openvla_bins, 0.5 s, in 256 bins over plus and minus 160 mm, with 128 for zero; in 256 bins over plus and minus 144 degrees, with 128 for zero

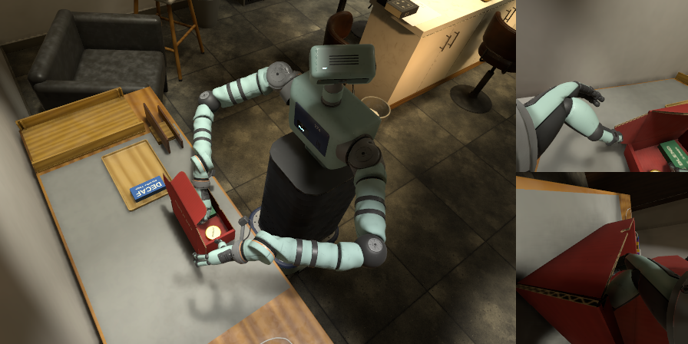R -227 161 1332, -49 71 51, 54 71 -45, 54, tips 13 6 105, 18 73 106, 3 73 105. L -152 228 1047, -52 -5 85, 76 -48 43, 62, tips 13 -2 105, 18 -77 105, 3 -77 105. Base. Camera 1210, 9 -58 -81

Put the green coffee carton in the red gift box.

130 122 120 128 128 128 207 129 121 128 128 135 128 128 135 128 128 128 128 128 128 128 196 128 128 128 128 128 128 128 128 128 128 128 128
